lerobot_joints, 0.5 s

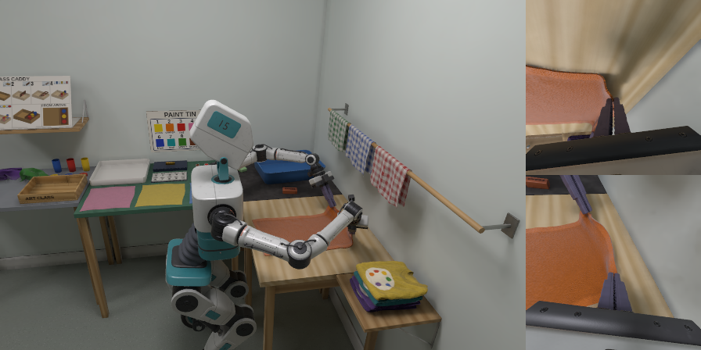R joints 81 36 -65 72 -86 71 147, 649 -135 70, 33 53 -78, 89 -45 7, 2. L joints 96 37 -91 74 109 -58 148, 644 109 70, 32 -53 -79, 89 45 7, 5. Torso joints 182. Base. Camera -34 -1416 1024, 18 88 -44, 98 -18 2
{"right_j1.pos": 81.1, "right_j2.pos": 36.4, "right_j3.pos": -65.5, "right_j4.pos": 72.1, "right_j5.pos": -86.2, "right_j6.pos": 70.8, "right_j7.pos": 147.3, "right_grip.pos": 2, "left_j1.pos": 95.9, "left_j2.pos": 36.5, "left_j3.pos": -91.2, "left_j4.pos": 73.5, "left_j5.pos": 109.4, "left_j6.pos": -58.3, "left_j7.pos": 148.4, "left_grip.pos": 4, "t1.pos": 182.3, "forward.pos": 0.0, "left.pos": 0.0, "turn_left.pos": 0.0}

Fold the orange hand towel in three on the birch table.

{"right_j1.pos": 81.8, "right_j2.pos": 43.3, "right_j3.pos": -63.4, "right_j4.pos": 85.2, "right_j5.pos": -83.9, "right_j6.pos": 74.2, "right_j7.pos": 141.0, "right_grip.pos": 0, "left_j1.pos": 98.2, "left_j2.pos": 43.0, "left_j3.pos": -88.4, "left_j4.pos": 86.3, "left_j5.pos": 107.8, "left_j6.pos": -61.0, "left_j7.pos": 142.8, "left_grip.pos": 5, "t1.pos": 184.9, "forward.pos": 0.0, "left.pos": 0.0, "turn_left.pos": 0.0}
